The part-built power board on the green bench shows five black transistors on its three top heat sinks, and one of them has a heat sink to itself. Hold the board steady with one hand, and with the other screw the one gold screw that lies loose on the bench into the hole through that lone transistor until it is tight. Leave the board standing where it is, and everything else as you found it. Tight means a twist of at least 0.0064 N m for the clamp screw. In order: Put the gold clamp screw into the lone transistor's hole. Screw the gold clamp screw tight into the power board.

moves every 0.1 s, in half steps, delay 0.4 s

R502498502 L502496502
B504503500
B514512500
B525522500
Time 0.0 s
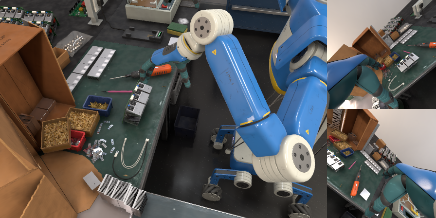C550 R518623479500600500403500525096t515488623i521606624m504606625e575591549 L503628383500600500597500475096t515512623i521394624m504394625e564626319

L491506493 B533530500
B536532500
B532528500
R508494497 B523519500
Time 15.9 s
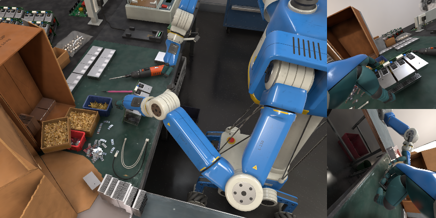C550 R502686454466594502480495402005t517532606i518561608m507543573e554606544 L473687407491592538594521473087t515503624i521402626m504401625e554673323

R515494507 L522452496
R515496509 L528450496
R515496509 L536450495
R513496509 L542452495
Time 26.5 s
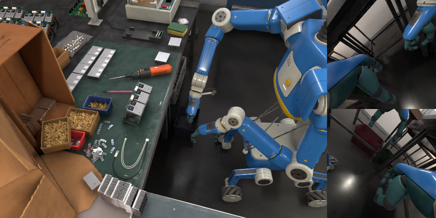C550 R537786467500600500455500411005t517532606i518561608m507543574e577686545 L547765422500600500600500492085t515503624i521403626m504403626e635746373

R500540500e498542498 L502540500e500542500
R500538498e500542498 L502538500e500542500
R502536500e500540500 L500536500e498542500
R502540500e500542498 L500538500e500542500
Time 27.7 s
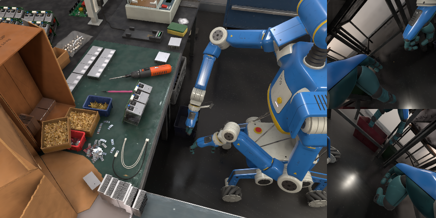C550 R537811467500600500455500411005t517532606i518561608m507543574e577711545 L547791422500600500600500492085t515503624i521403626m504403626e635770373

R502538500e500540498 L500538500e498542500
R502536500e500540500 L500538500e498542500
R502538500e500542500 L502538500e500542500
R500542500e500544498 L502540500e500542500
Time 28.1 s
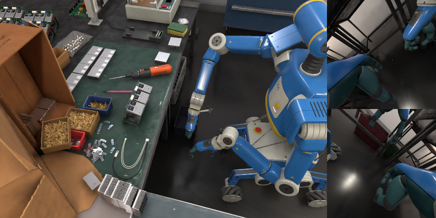C550 R537821467500600500455500411005t517532606i518561608m507543574e577722545 L547801422500600500600500492085t515503624i521403626m504403626e635782373

R500538500e498540498 L500536500e498540500
R502532500e498536500 L500532500e496540500
R502524500e500532504 L500526500e494540500
R500518500e500524502 L500518500e496530500
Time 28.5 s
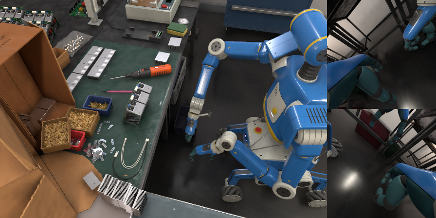C550 R537829467500600500455500411005t517532606i518561608m507543574e577729545 L547809422500600500600500492085t515503624i521403626m504403626e635788374

R500512500e498516500 L502512500e498518500
Re498506498 L502506500e500508500
hold
hold
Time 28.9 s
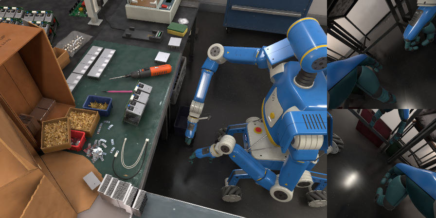C550 R537837467500600500455500411005t517532606i518561608m507543574e577738546 L547817422500600500600500492085t515503624i521403626m504403626e634798374

hold
R500504500 L500504500
R500516500e500520498 L500516500e500516500
R502532498e500536500 L500532500e500534500
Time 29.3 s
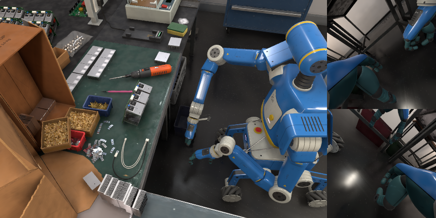C550 R537838467500600500455500411005t517532606i518561608m507543574e577738546 L547818422500600500600500492085t515503624i521403626m504403626e634799374

R502546500e500548498 L502546500e502544500
R500550500e500550496 L500550500e504544500
R500546500e500546496 L500546500e504542500
R502540500e500542498 L500538500e500540500
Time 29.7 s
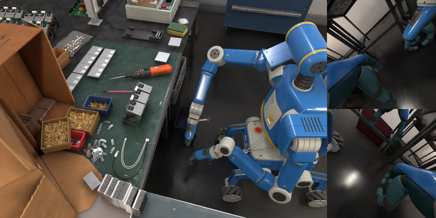C550 R537842467500600500455500411005t517532606i518561608m507543574e577742545 L547822422500600500600500492085t515503624i521403626m504403626e635803374

R502536500e500540500 L502534500e500540500
R500536500e500540500 L500536500e500540500
R500534500e500538500 L500534498e498540500
R500522500e498530502 L500524500e494540500
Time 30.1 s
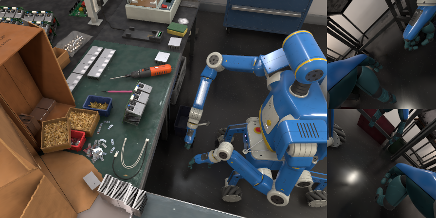C550 R537852467500600500455500411005t517532606i518561608m507543574e577750545 L547832422500600500600500492085t515503624i521403626m504403626e635810374

R500508500e498514502
Re500504500
hold
hold
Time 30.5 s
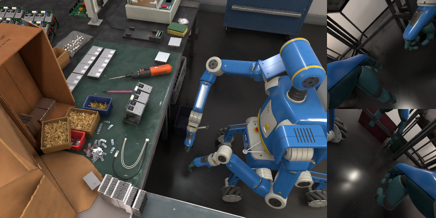C550 R537860467500600500455500411005t517532606i518561608m507543574e577760545 L547840422500600500600500492085t515503624i521403626m504403626e635820374

hold
Re504508504
Re517528513
R502498500e532550521
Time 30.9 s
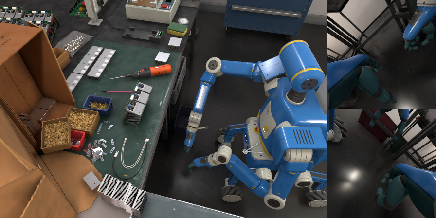C550 R537860467500600500455500411005t517532606i518561608m507543574e577760546 L547840422500600500600500492085t515503624i521403626m504403626e634821374

Re544566522
Re545568516
R500498500e547568510
Re548570502
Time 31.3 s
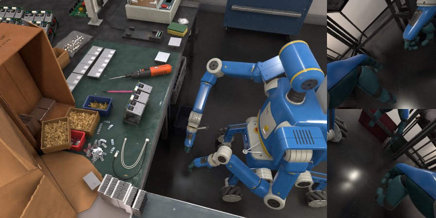C550 R537860467500600500455500411005t517532606i518561608m507543574e579763547 L547840422500600500600500492085t515503624i521403626m504403626e634821374

Re552572496
Re551570488
Re551570482
Re552570474
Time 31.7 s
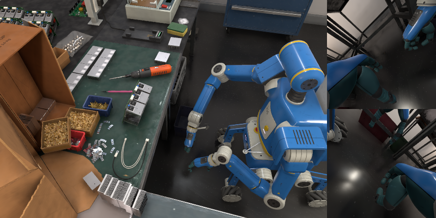C550 R537860466500600500455500411005t517532606i518561608m507543574e588777550 L547840422500600500600500492085t515503624i521403626m504403626e634821374

Re551570466
Re551566456
Re550562448
Re547556440
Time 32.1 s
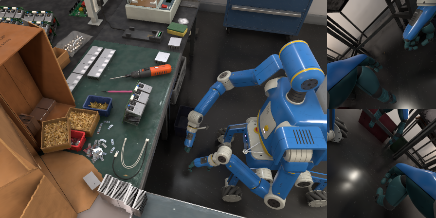C550 R537860466500600500455500411005t517532606i518561608m507543574e599791548 L547840422500600500600500492085t515503624i521403626m504403626e635821374

Re545552434
Re540548426
R500496500e538542421
Re531532419
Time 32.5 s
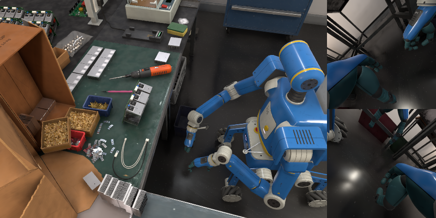C550 R537860467500600500455500411005t517532606i518561608m507543574e610806539 L547840422500600500600500492085t515503624i521403626m504403626e634821374

Re519518444
hold
hold
hold
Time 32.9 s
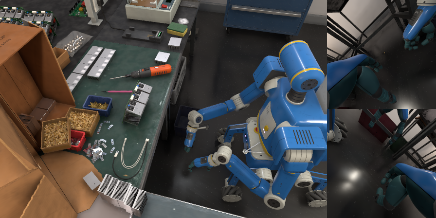C550 R537860467500600499455500411005t517532606i518561608m507543574e619816524 L547840422500600500600500492085t515503624i521403626m504403626e634821374

B504503500
B512511500
B522521500
B531529500
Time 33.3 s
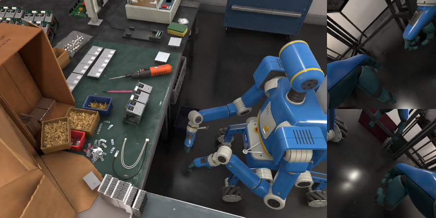C550 R537860467500600500455500411005t517532606i518561608m507543574e621818517 L547840422500600500600500492085t515503624i521403626m504403626e634821374

B539535500
B543539500
B544541500
B543539500
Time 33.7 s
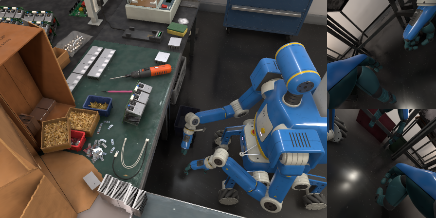C550 R530860461500600500455500411005t517532606i518561608m507543574e616818513 L540840416500600500600500492085t515503624i521403626m504403626e629821370

B538535500
B532529500
B522521500
B512510500
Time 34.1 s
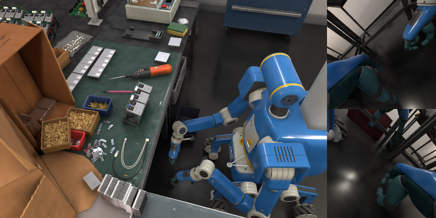C550 R510860446500600500455500411005t517532606i518561608m507543574e597818498 L520840401500600500600500492085t515503624i521403626m504403626e610821355

B508503500
B517500500
R500500500 B532501500
B545502500
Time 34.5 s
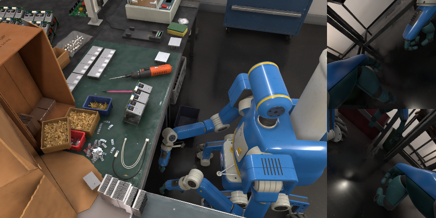C550 R497860435500600500455500411005t517532606i518561608m507543574e581818486 L507840391500600501600500492085t515503624i521403626m504403626e594821342

B552502500
B555501500
B551501500
B541501500
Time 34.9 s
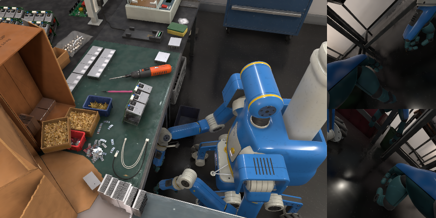C550 R487860436500600500455500411005t517532606i518561608m507543574e574818487 L498840391500600500600500492085t515503624i521403626m504403626e587821343

B527501500
hold
hold
B500500500
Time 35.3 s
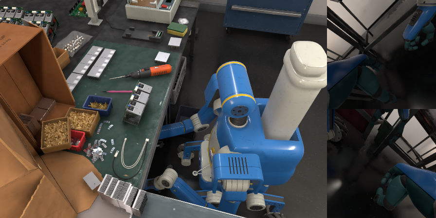C550 R465860437500600500455500411005t517532606i518561608m507543574e552818488 L475840392500600500600500492085t515503624i521403626m504403626e565821344

Re492494519
Re480482550
Re470472569
Re466466569
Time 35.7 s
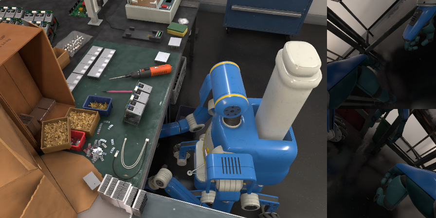C550 R460860437500600500455500411005t517532606i518561608m507543574e545818488 L471840393500600500600500492085t515503624i521403626m504403626e558821344

Re463462565
R500496500e461456559
Re458452556
R500498500e458450548 L500498500
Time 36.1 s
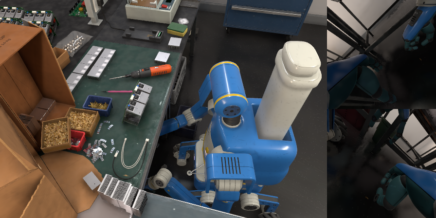C550 R460860437500600501455500411005t517532606i518561608m507543574e541815497 L470840393500600500600500492085t515503624i521403626m504403626e558821344

R500504500500500504500e474468528 L491508507500506500500
R500496500500500500500 L500498500500500500500
hold
hold
